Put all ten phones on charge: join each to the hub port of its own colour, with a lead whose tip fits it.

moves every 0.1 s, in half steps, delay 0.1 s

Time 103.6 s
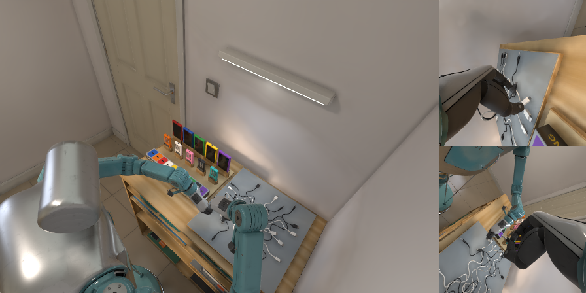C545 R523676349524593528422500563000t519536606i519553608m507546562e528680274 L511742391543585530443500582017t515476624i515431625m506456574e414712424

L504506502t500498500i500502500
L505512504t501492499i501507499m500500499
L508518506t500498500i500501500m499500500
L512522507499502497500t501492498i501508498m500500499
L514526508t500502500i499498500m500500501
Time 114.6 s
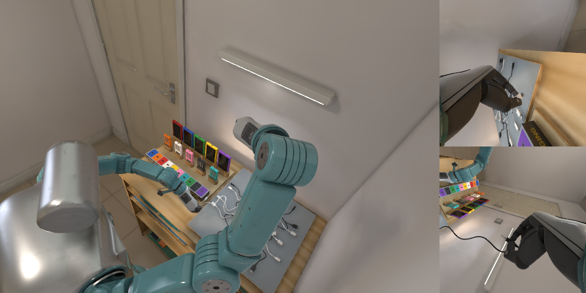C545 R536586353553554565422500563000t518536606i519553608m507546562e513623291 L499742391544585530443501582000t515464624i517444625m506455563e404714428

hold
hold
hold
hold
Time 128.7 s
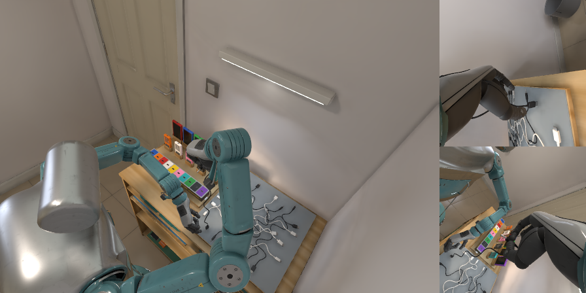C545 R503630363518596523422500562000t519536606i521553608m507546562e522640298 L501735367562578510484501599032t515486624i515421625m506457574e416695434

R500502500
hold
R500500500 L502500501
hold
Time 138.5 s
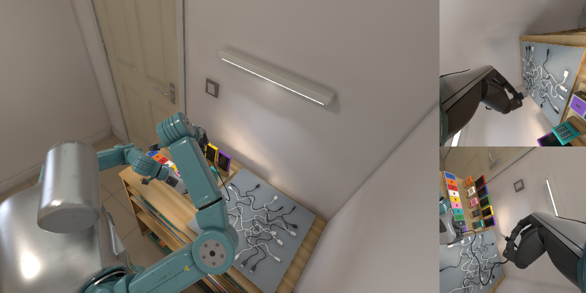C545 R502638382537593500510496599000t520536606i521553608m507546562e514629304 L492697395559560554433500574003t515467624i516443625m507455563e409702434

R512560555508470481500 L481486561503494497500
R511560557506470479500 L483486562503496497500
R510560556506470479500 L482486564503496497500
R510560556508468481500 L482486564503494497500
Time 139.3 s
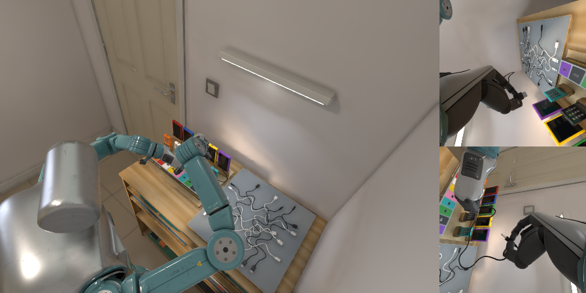C545 R508663408556577530464490593000t520536606i521553608m507546562e521648309 L485691422558554561427500569003t515467624i516443625m507455563e389698443

R512560555508468481500i501489492 L482486564503496497500
R514562555508468481500 L483486562503494497500
R514562555508470480500 L483486562503494497500
R513560557508470480500t500510495i502490493 L483488562504496495500
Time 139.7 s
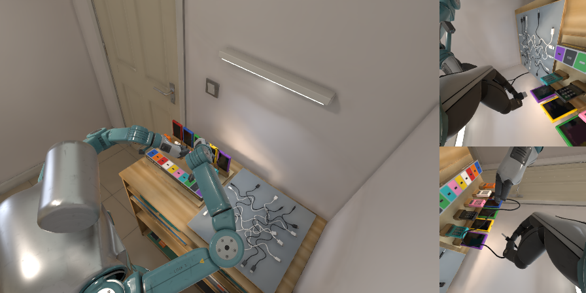C545 R511675419557569545445492583000t520536606i519553607m507546562e522656312 L481688433557551564425500567003t515467624i516443625m507455563e381695445

R512560555508470480500 L483490562504496495500
R514560551508472480500t500511494i502489492 L483492558504494495500
R514560545511476479500t501514493i502486490 L485504546506496496500
R512562539514482477500t501510495i501489492 L489516537507498494500
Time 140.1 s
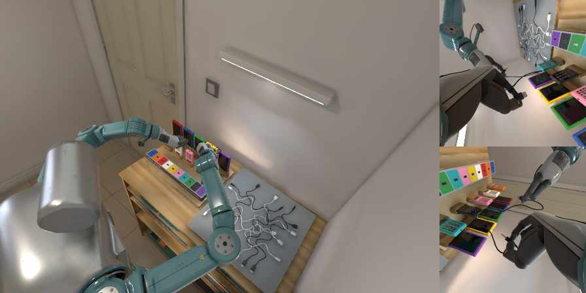C545 R514689432556555562426498568000t520536606i520553608m507546562e520668317 L477686447556547568423500564003t515467624i516443625m507455563e370693446

R511562531521488476500i501490493 L492534525507498494500
R510560523523494475500 L497546514509498493500
R509560515524498478500t500511494i502489492 L499554502510498491500
R508560512524498479500t501510495i502490493 L499558497510500491500
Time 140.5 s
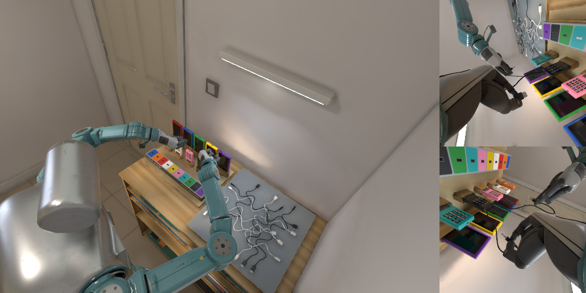C545 R516699437559537572423501563000t520536606i519553608m507546562e519678318 L476693451558541571422500563003t515467624i516443625m507455563e365695444

R507560509520500482500t500511494i502489492 L498560499510500491500
R505556509514500486500t500510495i502490493 L500558500509500493500
R502550505509500493500 L498550499509500493500
R502540501 L498540499509500495500
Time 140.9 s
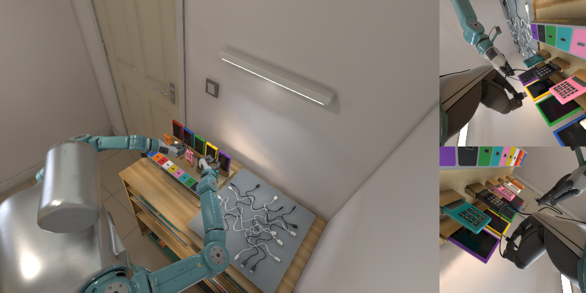C545 R517711440562521576422501563000t520536606i520553608m507546562e515695317 L476705451560532574422500563003t515467624i516443625m507455563e360702440

R500528500501500498500 L500528500
R500516500501500498500 L500518500503500499500
R500508500 L500510500
Lt504474489
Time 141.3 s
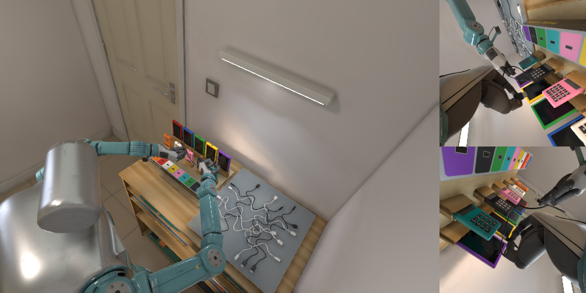C545 R518717440562519576422501563000t520536606i520554608m507546562e512701317 L476711451560528575422499563003t515467624i516443625m507455563e359707437

hold
hold
hold
hold
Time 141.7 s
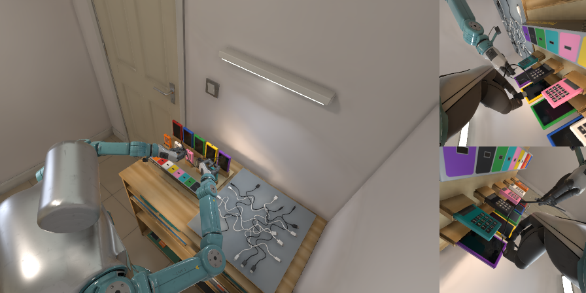C545 R518717440562519576422501563000t520536606i520554608m507546562e512701317 L476711451560528575422499563003t516467624i516442625m507455563e359707437

hold
R501506503506500502500
R501514503509500504500
R502518501507500503500
R502512501
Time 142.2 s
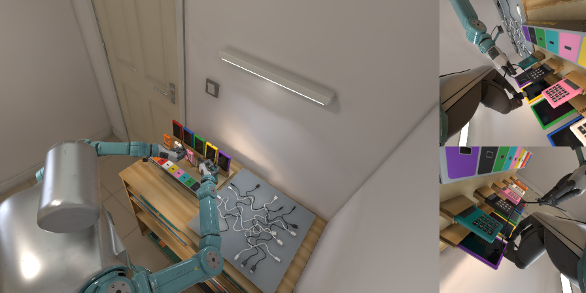C545 R518718440562517577422497563000t520536606i520554608m507546562e510704317 L476711451560528575422499563003t516467624i516442625m507455563e359707437

R500510500
R500510500
hold
hold
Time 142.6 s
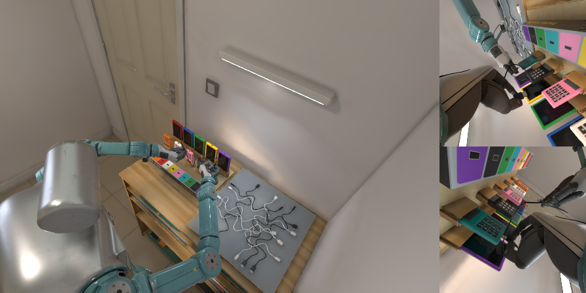C545 R518720440562517577422497563000t519536606i520554608m507546562e509706317 L476711451560528575422499563003t516467624i516442625m507455563e359707437

Rt501512494i502487491
Rt501515492i502485489
Rt502517490i503483487
Rt502514493i503486490
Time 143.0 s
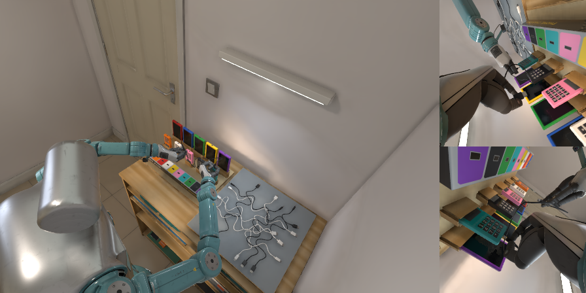C545 R518720440562517577422497563000t519537606i519553608m507546562e509706317 L476711451560528575422499563003t516467624i516442625m507455563e359707437

R500500500t501510495i502490493
hold
hold
R500506500
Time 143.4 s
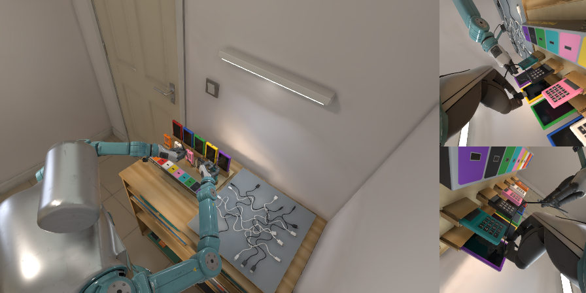C545 R518721440562517577422497563000t519536606i519554608m507546562e509706317 L476711451560528575422499563003t516467624i516442625m507455563e359707437

R500512500
R500518500501500503500t501511495i502488492
R500518500t502513493i503486490
R500520500503500503500t502516491i503484488
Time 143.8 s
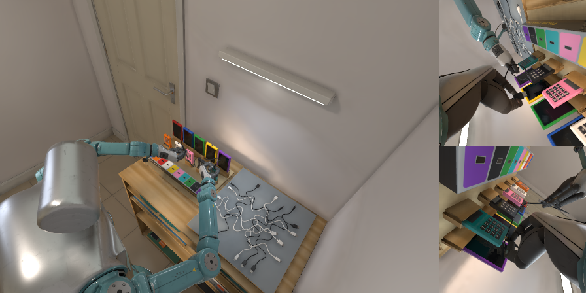C545 R518722440561517577422496563000t518537606i520554608m507546562e508707317 L476711451560528575422499563003t516467624i516442625m507455563e359707437

R503522499503500503500t503518489i503482486
R503522499502500505500t504520487i504480484
R503518499t504522485i505479482
hold
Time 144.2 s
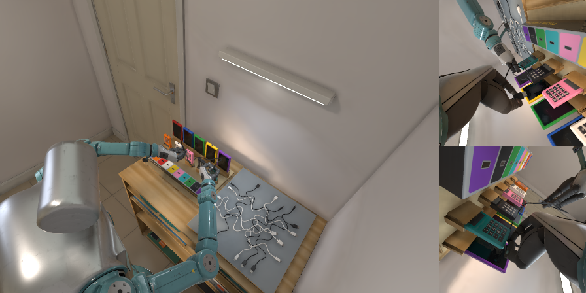C545 R518723440561516578422492562000t517537606i519554608m507546562e507709316 L476711451560528575422499563003t516467624i516442625m507455563e359707437

R503518499
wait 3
R500510500t503512494i503488492
R500504500t500499500i500499500
R500502500i500501500
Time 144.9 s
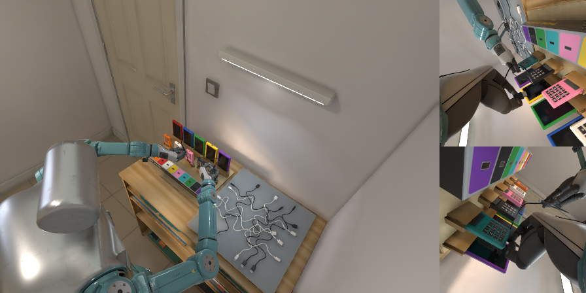C545 R518724440561517578422492562000t517537606i519554608m507546562e507709316 L476711451560528575422499563003t516467624i516442625m507455563e359707437

R500500500t500498500i500502500
R501492503494500500500t500498500
R501484503487500499500t500497500i499502499
R501478503485500500500t501494501i499507499m500499504
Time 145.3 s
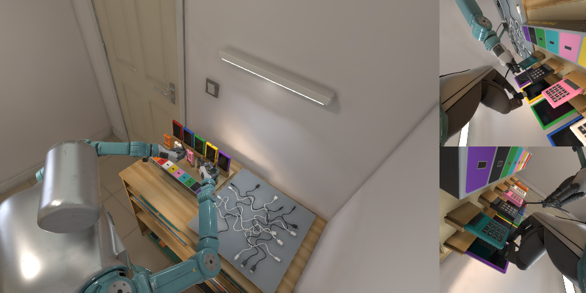C545 R518723440561519577422494563002t517534606i519556608m507546562e508708317 L476711451560528575422499563003t516467624i516442625m507455563e359707437

R499482502485500500500m500499506
R500490500489500500500t501498500m500500506
Rt501501500m500500506
Rt500502500m500499505
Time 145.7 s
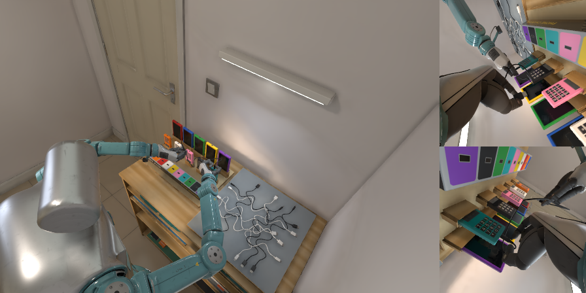C545 R518720440561526575423500563009t518530606i518563607m507545569e513698318 L476711451560528575422499563003t516467624i516442625m507455563e359707437

Rm500500502
Rm500500502
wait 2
R497496497t500497500i500503501m500500501
R494490493m500499501
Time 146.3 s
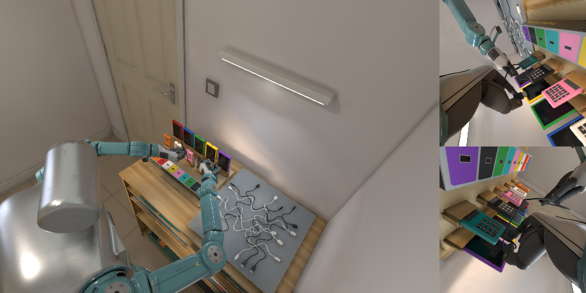C545 R518720440561526575422500563007t518531607i518563607m507544573e513698318 L476711451560528575422499563003t516467624i516442625m507455563e359707437

R490482487497500501500i500502500 L501496498498500499500
R486472481497500503500 L499488497497500501500
R483460478493500508500 L497476497494500504500
R481450477487498512500 L496464494491500507500t503475490
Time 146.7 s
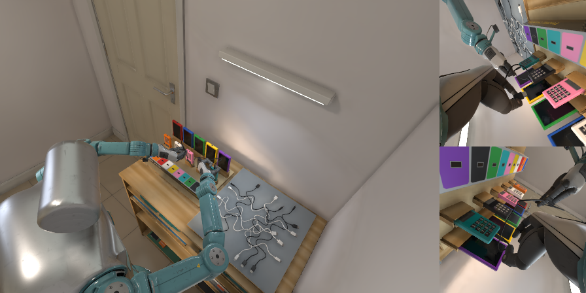C545 R516716437561528574423500563011t517528607i518566608m507543574e515697316 L476710451560529574422500563003t516467624i516442625m507455563e359706437

R482444480481498514500 L494450493487500510500
R486444481478500517500 L495442491484500513500
R491450479478500517500 L497446490481500516500
R492458477481500514500 L502458490477500519500
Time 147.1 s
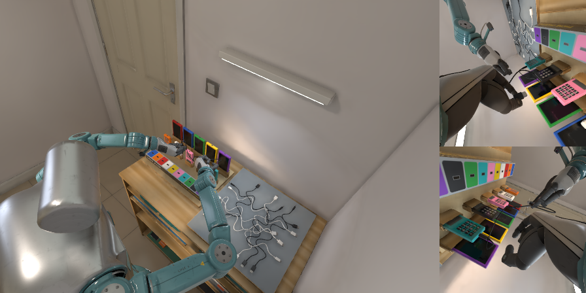C545 R512706433557542570422500563011t517528607i518566608m507543574e520682315 L475700449558539571422500563003t516467624i516442625m507455563e361699442

R492472473487500510500 L509474489475500520500
R491484468493500508500 L513488488475500520500
R495492465 L518502488474500522500
R495498464 L522510488471500523500
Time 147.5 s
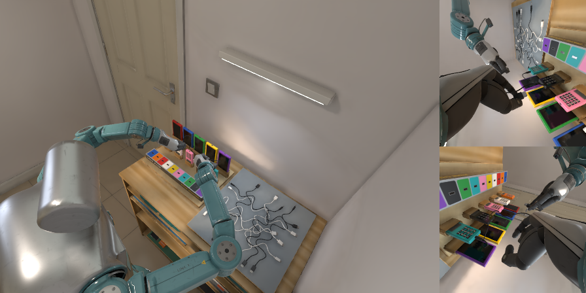C545 R510699427553554566422500563011t517528607i518566608m507543574e523673312 L476695446551559563422500563003t516467624i516442625m507455563e370693445

R494500461 L522512488471500523500
R494500461 L521514487471500523500
R495504465 L517520485477500519500
R493512469501500498500 L511528483484500513500
